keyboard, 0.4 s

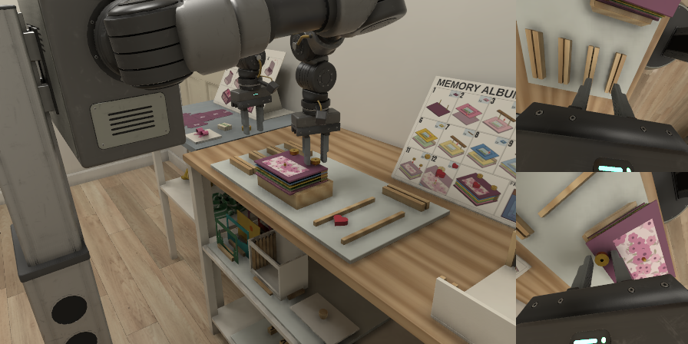R 124 402 954, 0 100 0, -97 0 -24, 33. L -34 379 1149, 0 100 0, -84 0 -55, 36. Base. Camera 512, -2 41 91, 100 5 0

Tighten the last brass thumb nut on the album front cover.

R> q51
